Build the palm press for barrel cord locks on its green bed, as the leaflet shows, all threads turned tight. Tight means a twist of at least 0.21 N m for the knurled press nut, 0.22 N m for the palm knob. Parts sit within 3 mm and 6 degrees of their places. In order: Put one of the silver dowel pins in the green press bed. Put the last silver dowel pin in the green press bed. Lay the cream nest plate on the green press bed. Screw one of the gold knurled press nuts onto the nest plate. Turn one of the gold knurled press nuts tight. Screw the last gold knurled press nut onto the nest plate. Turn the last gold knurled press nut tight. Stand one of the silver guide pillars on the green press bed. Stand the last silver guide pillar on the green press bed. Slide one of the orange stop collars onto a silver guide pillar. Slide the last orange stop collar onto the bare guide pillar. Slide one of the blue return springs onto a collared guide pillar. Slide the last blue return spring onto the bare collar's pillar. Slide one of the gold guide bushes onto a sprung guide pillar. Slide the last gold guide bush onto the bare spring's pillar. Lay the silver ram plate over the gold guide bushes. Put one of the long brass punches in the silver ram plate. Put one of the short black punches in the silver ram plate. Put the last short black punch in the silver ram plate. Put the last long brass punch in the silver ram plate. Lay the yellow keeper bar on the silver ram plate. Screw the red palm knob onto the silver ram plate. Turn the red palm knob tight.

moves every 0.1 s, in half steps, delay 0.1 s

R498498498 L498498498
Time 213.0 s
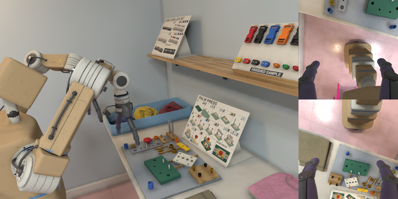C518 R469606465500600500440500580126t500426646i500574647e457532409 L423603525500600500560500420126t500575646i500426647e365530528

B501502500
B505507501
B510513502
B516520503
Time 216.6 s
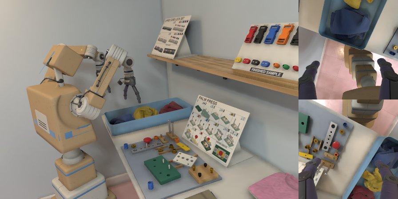C518 R464609599500600500433500574124t500429646i500570647e457533543 L410603654500600500567500426126t500575646i500426647e353530651

R556580499t500507499i500490499
R562590498t500506500i500489500
R564590500t500505500i500489500
R564592500t500506500i500488500
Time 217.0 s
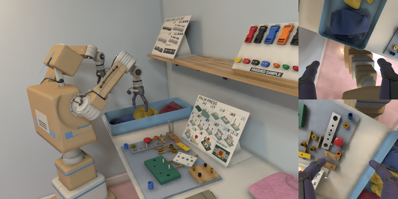C518 R475625600499600499433500574097t500442646i500555647e466542545 L410603654500600500567500426126t500575646i500426647e353530651

R566592500t500507500i500489500e545576519
R566592500t500508500i500489500e543584519
R566596500t500508500i500488500e535590522
R564592500t500508500i500488500e525588523
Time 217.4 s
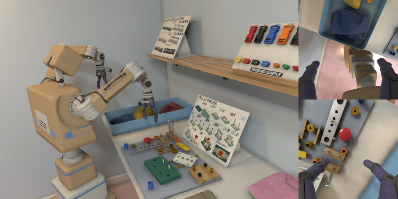C518 R491647600499600499433500574074t500451646i500541647e475557549 L410603654500600500567500426126t500575646i500426647e352530651

R556580499t500508500i500488500e517582522
R546564498t500508500i500488500e509570521
R530546498t500511500i500487500e502554518
R516530500t500512500i500489500
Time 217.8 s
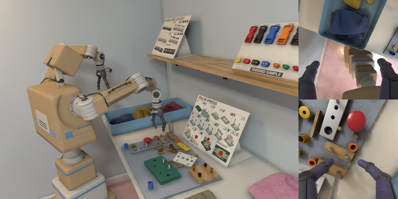C518 R502664600499600499433500574050t500461646i500527647e479573553 L410603654500600500567500426126t500575646i500426647e352529651

R506514501t500512500i500494500
Rt500512500i500496500
R498498498t500503499i500497499
Rt500508497i500485495
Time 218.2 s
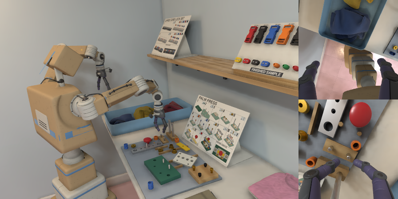C518 R504667600500600500433500574027t500476646i500519647e479577555 L410603654500600500567500426126t500575646i500426647e352530651

Rt500505500i500499500
Rt500510498i500489496
R496494497t500517494i500481490
R494494497t500500501i500506502
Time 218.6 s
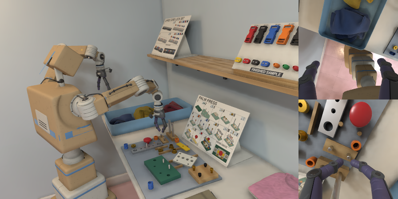C518 R504667600500600500433500574010t500483645i500510644e479577555 L410603654500600500567500426126t500575646i500426647e352530651

Ri500512504
hold
hold
hold
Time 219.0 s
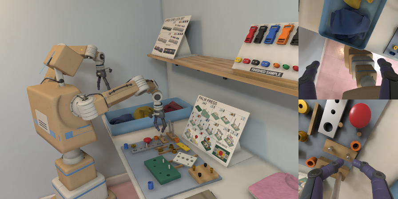C518 R504667600500600500433500574018t500482646i500516646e479577554 L410603654500600500567500426126t500575646i500426647e352530651

R498506498
R498518500
R498530498
R498532498
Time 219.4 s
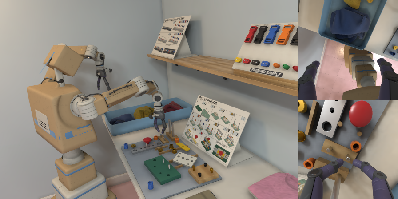C518 R504669600500600500433500574020t500482646i500518646e479579555 L410603654500600500567500426126t500575646i500426647e352530651

R498524498
R498512498
hold
hold
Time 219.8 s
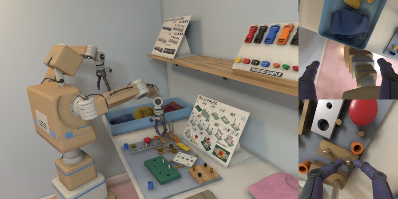C518 R504674600500600500433500574020t500482646i500518646e479582556 L410603654500600500567500426126t500575646i500426647e352530651

hold
Rt500505500i500496500
hold
Rt500505500i500496500
Rt500505500i500495500
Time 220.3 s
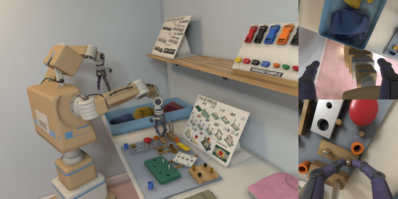C518 R504674600500600500433500574013t500486646i500515646e479582556 L410603654500600500567500426126t500575646i500426647e352530651

Rt500505500
Rt500505500i500495500
Rt500503498i500496498
Rt500508496i500487494
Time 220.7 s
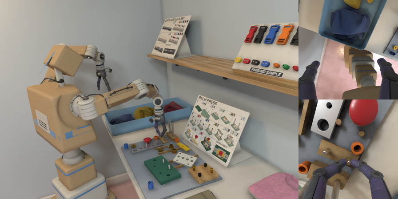C518 R504674600500600500433500574007t500489647i500513647e479582556 L410603654500600500567500426126t500575646i500426647e352530651

Rt500513493i500479489
Rt500514493i500479489
R496490499t500514493i500479490
R496478499t500510496i500486494
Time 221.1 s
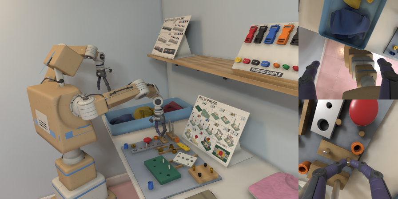C518 R504674600500600500433500574004t500490645i500511646e479582556 L410603654500600500567500426126t500575646i500426647e352530651

R498470496t500506498i500491497
R498470496
R498478498
R496488499
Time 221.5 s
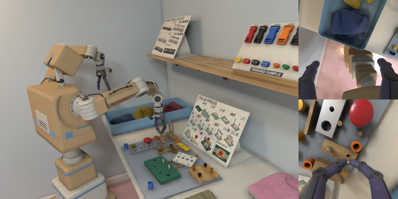C518 R504669600500600500433500574005t500490646i500512646e479579555 L410603654500600500567500426126t500575646i500426647e352530651

hold
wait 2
R498498496 L498496498
Re497500506 L498488498e508496503
R498500498e495498509 L498478498e509486505
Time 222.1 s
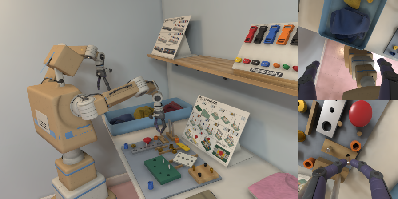C518 R504669600500600500433500574005t500490646i500512646e479579555 L410603654500600500567500426126t500575646i500426647e353530651

R498498498e493496511 L496470499e509478505
Re493496511 L496466499e508474503
Re491494511 L498462498e510472503
Re491494511 L498466498e511476505
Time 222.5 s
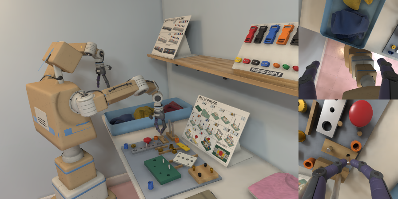C518 R504669600500600500433500574005t500490646i500512646e479577556 L410598654500600500567500426126t500575646i500426647e353525652

R496496499e493496509 L498472498e511482505
Re495498507 L498482498e511490505
L498492498e510500503
hold
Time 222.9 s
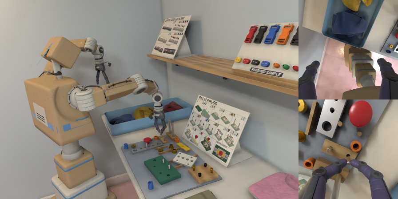C518 R504669600500600500433500574005t500490646i500512646e478575557 L410592654500600500567500426126t500575646i500426647e354521653

hold
hold
hold
R496488484
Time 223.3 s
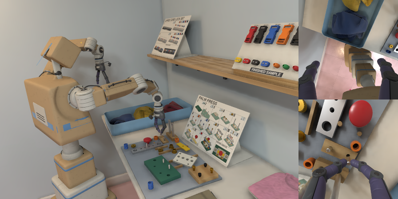C518 R504669600500600500433500574005t500490646i500512646e478575557 L410592654500600500567500426126t500575646i500426647e354521653

R494480467e524492465
R489480443e541486438
R486486423500502500500t500507497i500489496
R484488407t500509496i500487494
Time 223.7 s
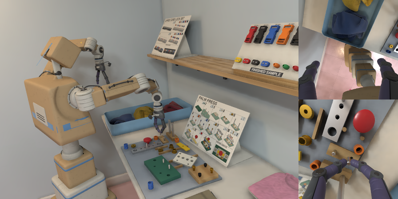C518 R504666596500600500433500574005t500490646i500512646e483573549 L410592654500600500567500426126t500575646i500426647e354521653

R481492396t500510495i500485493
R480492390t500512494i500483492
R480494392t500513494i500481491
R482494391t500514493i500479490
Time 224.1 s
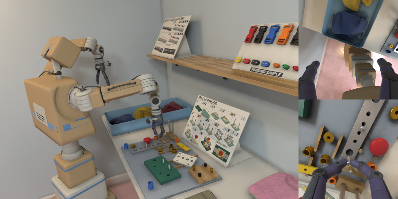C518 R500665574501600500434500575005t500490645i500511646e490570526 L410592653500600500567500426126t500575646i500426647e354521653

R482494387498502502500e501492397
R480494392
R480494390
R480496392
